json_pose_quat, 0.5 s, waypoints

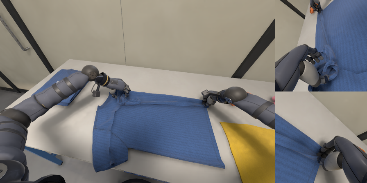R 625 -295 827, 0 0 -100, 100 1 0, 0, tips 15 46 121, 21 58 126, 4 56 125, -12 51 122, -28 53 109. L 543 206 877, 16 0 -99, -39 92 -6, 47, tips 15 -16 124, 21 -78 125, 4 -78 125, -13 -79 122, -28 -80 109. Base. Head 12 45. Camera 130 17 1357, 69 15 -71, 21 -98 0
{"right": {"position": [0.625, -0.295, 0.827], "rotation": [0.000, -0.704, -0.710, 0.001], "gripper": 0.000, "thumb": [0.015, 0.046, 0.121], "index": [0.021, 0.058, 0.126], "middle": [0.004, 0.056, 0.125], "ring": [-0.012, 0.051, 0.122], "little": [-0.028, 0.053, 0.109]}, "left": {"position": [0.543, 0.206, 0.877], "rotation": [0.080, -0.200, 0.976, -0.016], "gripper": 0.047, "thumb": [0.015, -0.016, 0.124], "index": [0.021, -0.078, 0.125], "middle": [0.004, -0.078, 0.125], "ring": [-0.013, -0.079, 0.122], "little": [-0.028, -0.080, 0.109]}, "base": [0.000, 0.000, 0.000], "head": [0.210, 0.784]}

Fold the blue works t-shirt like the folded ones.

{"right": {"thumb": [0.019, 0.068, 0.109], "index": [0.020, 0.039, 0.118], "middle": [0.004, 0.048, 0.121], "ring": [-0.012, 0.052, 0.122]}, "left": {"position": [0.542, 0.231, 0.895], "rotation": [0.038, -0.168, 0.985, -0.008], "gripper": 0.048}}
